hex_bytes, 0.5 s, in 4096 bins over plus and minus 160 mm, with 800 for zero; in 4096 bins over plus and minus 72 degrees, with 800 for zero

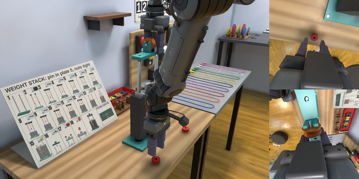R 72 214 867, 0 100 0, -81 0 59, 40. L 75 512 667, 0 100 0, 59 0 81, 44. Base. Camera 577, 0 40 92, 100 0 0

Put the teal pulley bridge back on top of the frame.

8047FB864800800800AF8800800800800800800882800800800
